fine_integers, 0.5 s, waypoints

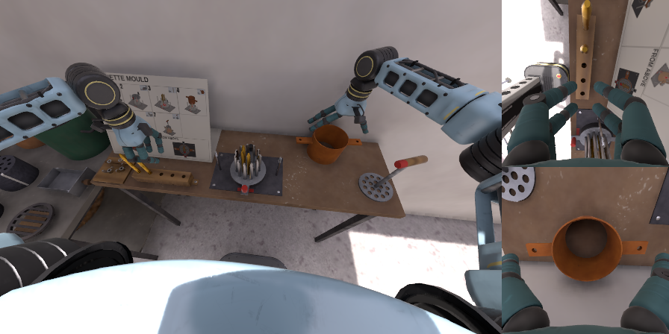R 594 -243 936, 1 0 -100, -7 100 0, 112, tips 19 -91 115, 19 94 113, -19 94 113, -19 -93 114. L 391 345 958, 0 -1 -100, 100 6 0, 22, tips 19 19 130, 19 -19 131, -19 -19 131, -19 19 131. Base. Head 7 57. Camera 122 10 1368, 53 6 -84, 12 -99 0
59356,-24282,93590,-1062,31340,31,11170,1858,-9135,11523,1857,9365,11338,-1857,9427,11290,-1857,-9334,11364,39074,34515,95774,21518,22738,-84,2228,1852,1927,13044,1857,-1921,13078,-1857,-1912,13091,-1857,1885,13089,0,0,0,1191,10018

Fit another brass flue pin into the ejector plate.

59384,-24301,93570,-1000,31343,30,11170,1858,-9414,11247,1857,9372,11340,-1857,9382,11342,-1857,-9388,11318,38545,39009,93967,22104,22308,80,2215,1852,1933,13043,1857,-1846,13074,-1857,-1824,13075,-1857,1855,13078,4,24,3,1189,10017
